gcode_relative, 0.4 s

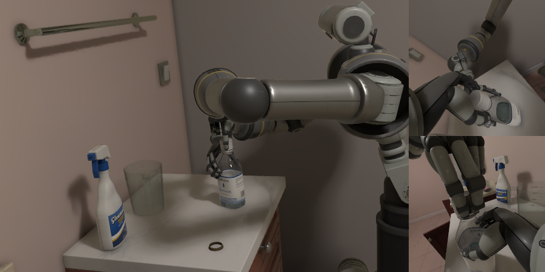R 522 12 117, -60 53 -59, 66 75 0, 56, tips 14 8 105, 17 76 106, 3 77 105, -10 77 102, -22 72 93. L 521 17 195, 0 0 -100, -14 99 0, 48, tips 13 -9 104, 20 -69 105, 5 -70 105, -9 -35 51, -19 -34 46. Camera 248 1291 578, 25 -93 -26, -97 -23 -10

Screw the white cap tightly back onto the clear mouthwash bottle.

T1 G91 G1 X0.0 Y0.1 Z0.0 A0.0 B0.0 C0.0 S41.4
T2 G91 G1 X-0.4 Y-0.1 Z-0.6 A0.1 B0.3 C32.7 S45.4
T2 M100 (thumb) -0.1 -1.0 -0.1
T2 M100 (index) 0.0 1.3 0.1
T2 M100 (middle) 0.7 1.3 0.1
T2 M100 (ring) 0.1 0.4 1.1
T2 M100 (little) 0.0 0.4 2.4
